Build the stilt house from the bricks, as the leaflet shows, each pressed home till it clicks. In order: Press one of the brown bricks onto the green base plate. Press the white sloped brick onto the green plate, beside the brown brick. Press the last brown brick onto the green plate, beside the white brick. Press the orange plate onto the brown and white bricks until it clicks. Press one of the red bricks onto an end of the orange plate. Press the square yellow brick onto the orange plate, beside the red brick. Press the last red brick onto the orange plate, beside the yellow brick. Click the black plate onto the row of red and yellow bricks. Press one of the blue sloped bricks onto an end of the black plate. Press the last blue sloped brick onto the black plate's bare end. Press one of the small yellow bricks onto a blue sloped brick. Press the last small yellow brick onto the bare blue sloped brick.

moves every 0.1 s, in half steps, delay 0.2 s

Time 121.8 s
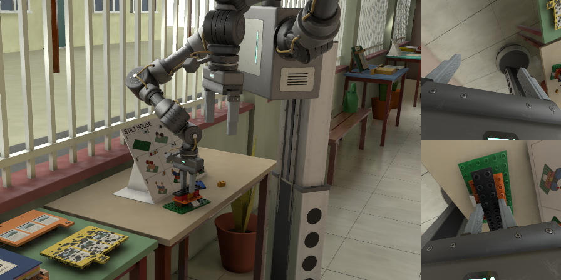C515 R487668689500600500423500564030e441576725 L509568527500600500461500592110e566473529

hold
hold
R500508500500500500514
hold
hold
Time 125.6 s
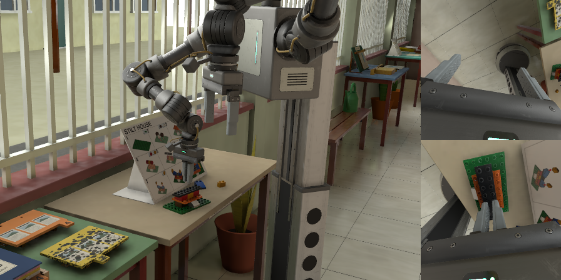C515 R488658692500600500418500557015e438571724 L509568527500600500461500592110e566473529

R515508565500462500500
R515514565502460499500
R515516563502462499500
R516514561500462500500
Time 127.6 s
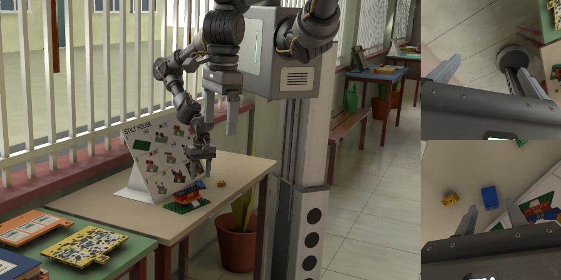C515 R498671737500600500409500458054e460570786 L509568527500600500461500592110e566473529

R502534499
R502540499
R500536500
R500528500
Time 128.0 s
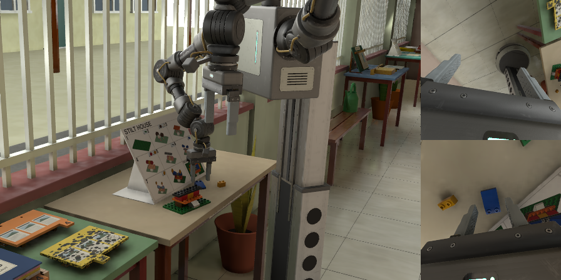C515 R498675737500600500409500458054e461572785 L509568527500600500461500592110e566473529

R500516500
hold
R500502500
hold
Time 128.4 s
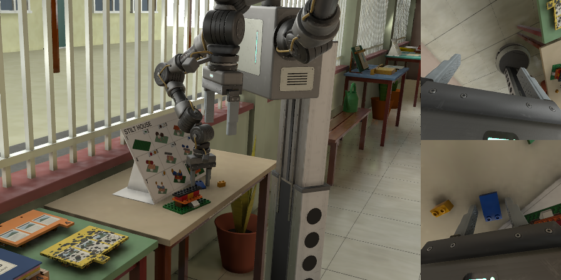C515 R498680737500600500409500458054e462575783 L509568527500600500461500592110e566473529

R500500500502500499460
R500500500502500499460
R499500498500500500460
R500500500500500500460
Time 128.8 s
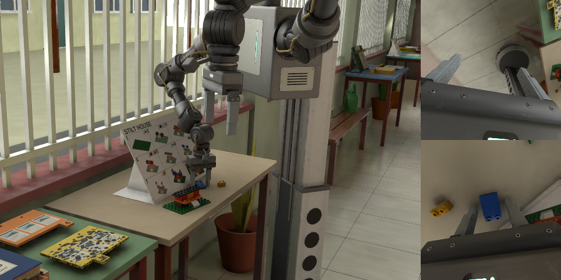C515 R498681737500600500409500458044e462575783 L509568527500600500461500592110e566473529

R501500502500500500469
R500500500
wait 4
R500482500500506500500
R499464498500512500500
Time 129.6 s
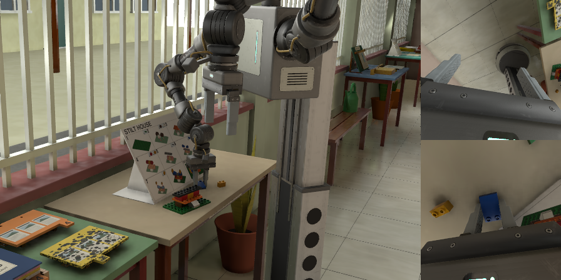C515 R498681737500600500409500458030e462575783 L509568527500600500461500592110e566473529

R498454490500522500500
R498454479500530500500
R496458469500536500500
R495462461500538500500e465506450
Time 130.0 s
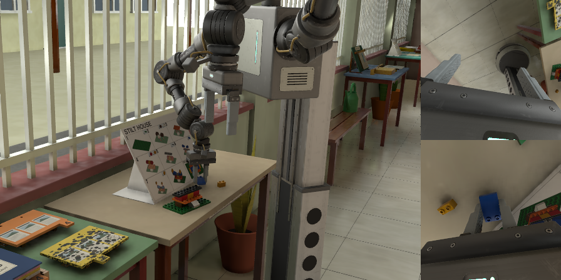C515 R498673736500600500405500469030e460572784 L509567527500600500461500592110e566473529

R495470455502538499500e458516428
R495476450502536499500e457522414
R494482448502536499500e459522404
R492484449501536502500e462520399
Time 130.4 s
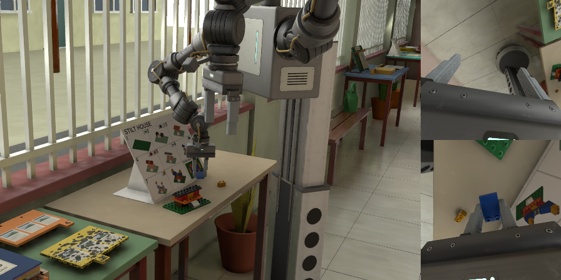C515 R498666728500600500400500492030e455574776 L509567527500600500461500592110e566473529

R494486447501538502500
R494486447500538500500
R493488445502538499500
R493488445502538499500e474494398
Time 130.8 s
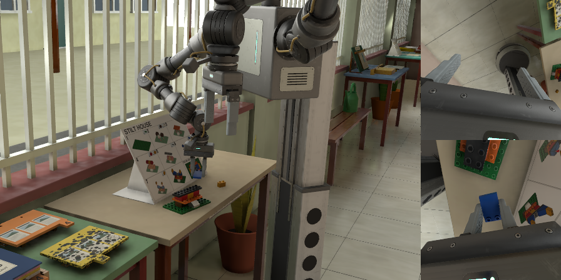C515 R496663718500600499402500517030e447578757 L509568527500600500461500592110e566473529

R493492445500538500500e475484400
R494496447500538500500
R496502452500534500500
R495506461500528500500
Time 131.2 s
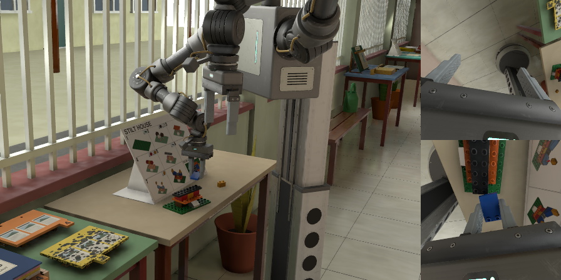C515 R495660705500600500411500546030e441576733 L509568527500600500461500592110e566473529

R497510477500520500500
R499512487500514500500
R500510496500508500500
R499506498500504500500
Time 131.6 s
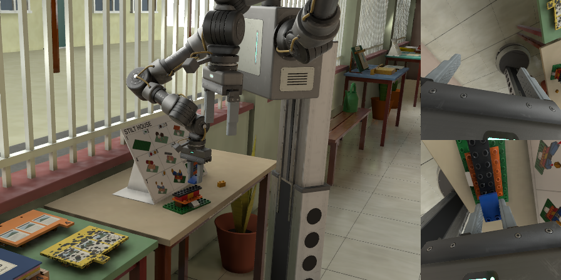C515 R494661698500600500420500560030e442577728 L509568527500600500461500592110e566473529

hold
R500502500
hold
hold
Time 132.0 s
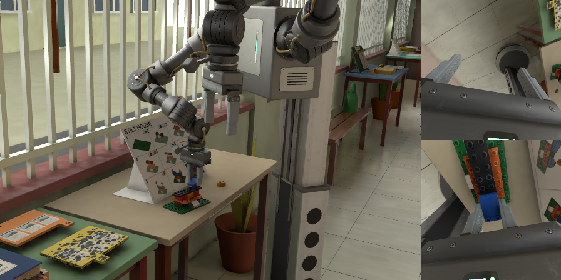C515 R494663697500600500423500563030e442578728 L509568527500600500461500592110e566473529

hold
R500506500
R500510500
R500510500
R501508502
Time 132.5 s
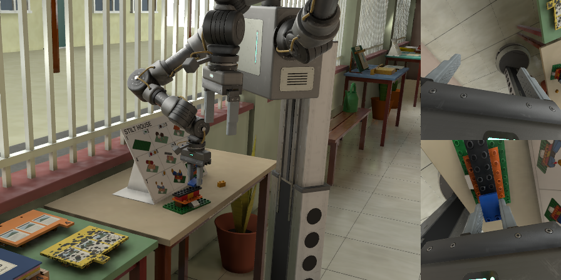C515 R494663697500600500423500563030e443578729 L509568527500600500461500592110e566473529

R501506502
R500506500
R500508500
R500512500
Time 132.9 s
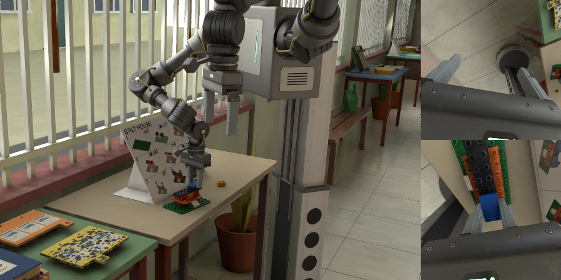C515 R494665697500600500423500563030e443579730 L509568527500600500461500592110e566473529

R500520500
R500522500
hold
hold
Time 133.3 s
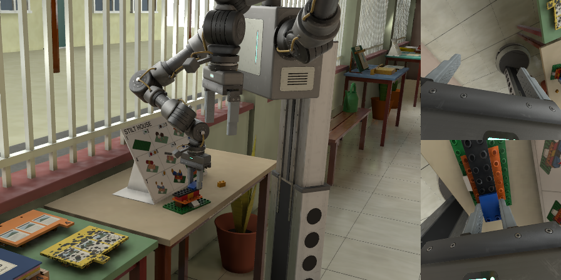C515 R494666697500600500423500563030e444579731 L509568527500600500461500592110e566473529

R500512500
R500504500
hold
hold
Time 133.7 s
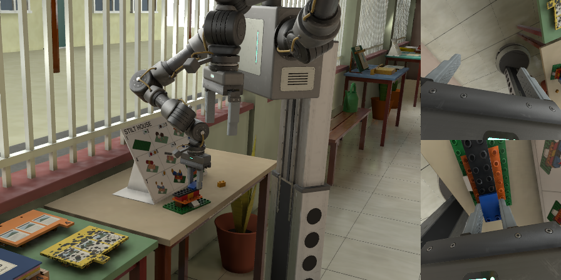C515 R494666697500600500423500563030e444579731 L509568527500600500461500592110e566473529

hold
hold
hold
R500504500500500500516
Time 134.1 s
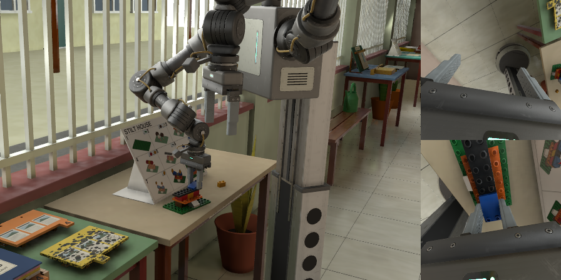C515 R494666697500600500423500563030e444580731 L509568527500600500461500592110e566473529

hold
hold
hold
R500500500
hold
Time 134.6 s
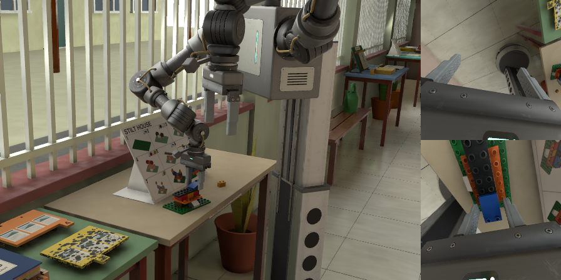C515 R494667697500600500423500563046e444580731 L509568527500600500461500592110e566473529

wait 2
R500474500
R502450506500500500508e477468460
R515442531500502500500e472458453
R528452564500504500500e482468473
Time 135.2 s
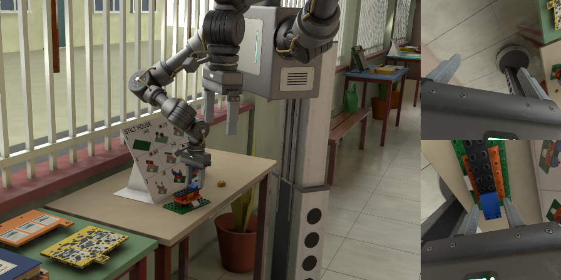C515 R494663697500600500423500564046e443579730 L509567527500600500461500592110e566473529

R538476588502506499500
R541498602
R536506606500504500500e530534624
R527500604498504501500e543516687
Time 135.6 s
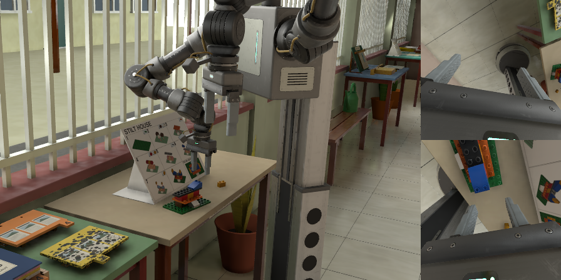C515 R500655711501600500425500566054e440573726 L509568526500600500461500592110e566473529

R518494592500504500500e562490729
R513488581500504500500e593462741
R508484572500504500500e621440732
R502480575500504500500e636416710
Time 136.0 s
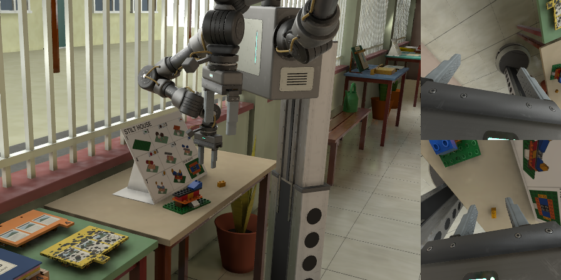C515 R505655731501600500427500568054e448577761 L509567527500600500461500592110e566473529

R497476579e624392668
R492474583498502501500e595380623
R488470589496504501500e562370585
R486464598496506501500
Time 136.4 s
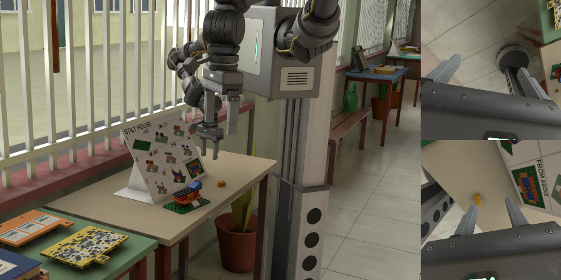C515 R506651748501600502428500570054e473561802 L509567527500600500461500592110e566473529

R485462603
R486462605499504503500
R488462604499506503500
R491460605498506501500
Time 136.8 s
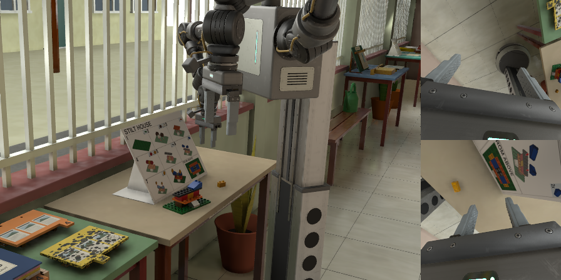C515 R504643772500600501431500572054e483528817 L509568527500600500461500592110e566473529

R488462604500506500500
R489462606
R486466605500504500500
R483468608500506500500
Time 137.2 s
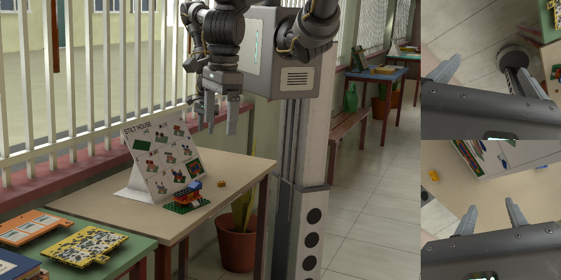C515 R501636791500600500434500575054e484512817 L509568527500600500461500592110e566473529

R477474608500506500500
R469484605500506500500
R455502598500506500500
R441526580
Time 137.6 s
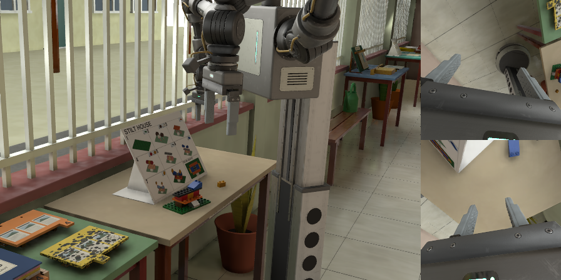C515 R497630813500600500436500577054e485499814 L509568527500600500461500592110e566473529

R432554540500504500500
R431576504500506500500
R435586477500506500500
R440588464503504501500
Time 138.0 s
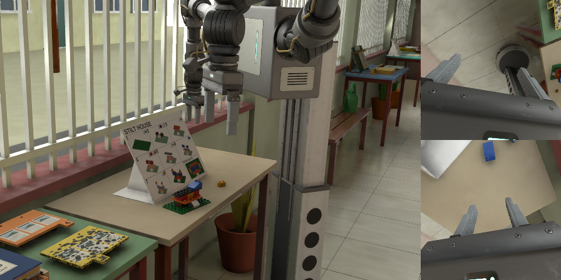C515 R485637826500600499439501579054e484503815 L509568527500600500461500592110e566473529

R444590458503502501500
R446590461
R456582470
R467572477
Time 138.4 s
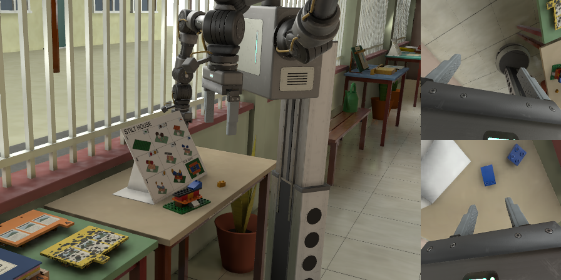C515 R473656819500600500441500581054e482521817 L509568527500600500461500592110e566473529

R481554486
R491536493
R497516497
hold
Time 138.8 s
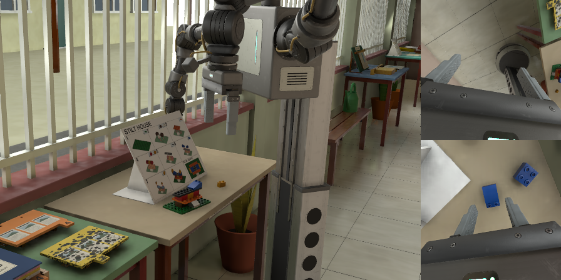C515 R466670815500600500441500581054e481539814 L509567527500600500461500592110e566473529

hold
hold
R501504502
R501518502
R501534502
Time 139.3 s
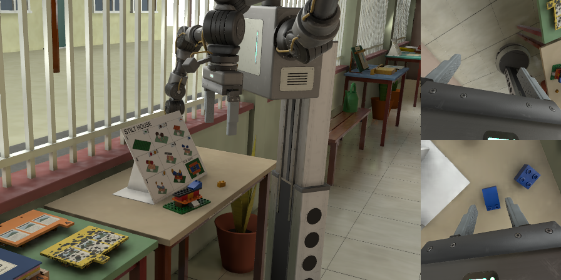C515 R466671815500600500441500581054e481539814 L509568527500600500461500592110e566473529

R500540500
R500538500
R500528500
R500516500
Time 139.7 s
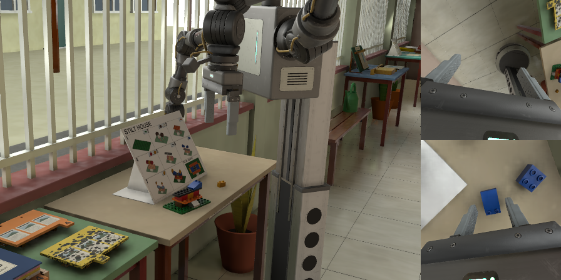C515 R466676815500600500441500581054e481545813 L509568527500600500461500592110e566473529

R500506500500500500500
hold
hold
R500500500500500500460
